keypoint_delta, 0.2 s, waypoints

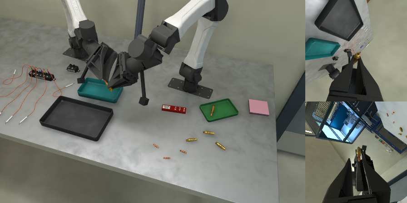R -176 572 649, 54 1 -84, 55 76 36, 27. L -143 575 614, -85 52 10, -51 -78 -36, 11. Camera 763, 0 73 69, 100 0 0

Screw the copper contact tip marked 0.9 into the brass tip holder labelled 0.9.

R498502499532495519471518483 L500501500502503505497495501
